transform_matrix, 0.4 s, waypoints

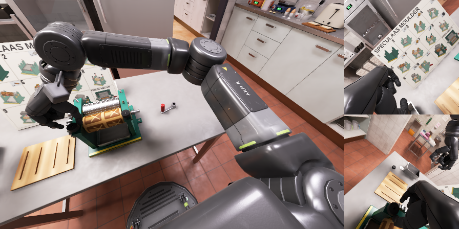R 426 159 958, 0 -1 -100, 2 100 -1, 19, tips 15 23 125, 15 71 125, 7 44 74, -10 40 66, -22 39 59. L 514 418 1013, 0 0 -100, -98 19 0, 17, tips 17 -24 106, 17 -69 107, 6 -44 74, -10 -40 66, -21 -40 59. Base. Camera 142 -30 1266, 53 -29 -80, -40 -91 6
right matrix: -1.000 0.016 -0.004 0.426 0.016 1.000 -0.005 0.159 0.003 -0.006 -1.000 0.958; gripper: 0.019; thumb: 0.015 0.023 0.125; index: 0.015 0.071 0.125; middle: 0.007 0.044 0.074; ring: -0.010 0.040 0.066; little: -0.022 0.039 0.059
left matrix: -0.190 -0.982 -0.001 0.514 -0.982 0.190 -0.003 0.418 0.003 0.001 -1.000 1.013; gripper: 0.017; thumb: 0.017 -0.024 0.106; index: 0.017 -0.069 0.107; middle: 0.006 -0.044 0.074; ring: -0.010 -0.040 0.066; little: -0.021 -0.040 0.059
base: 0.000 0.000 0.000

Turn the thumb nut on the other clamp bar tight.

right matrix: -1.000 0.016 0.002 0.403 0.016 1.000 -0.005 0.138 -0.002 -0.005 -1.000 0.958; thumb: 0.016 0.024 0.125; index: 0.015 0.070 0.125; middle: 0.007 0.043 0.073; ring: -0.010 0.040 0.065
left matrix: -0.202 -0.979 0.000 0.513 -0.979 0.202 0.003 0.419 -0.003 0.001 -1.000 1.014; gripper: 0.018; little: -0.022 -0.039 0.058
base: 0.000 0.000 -0.001
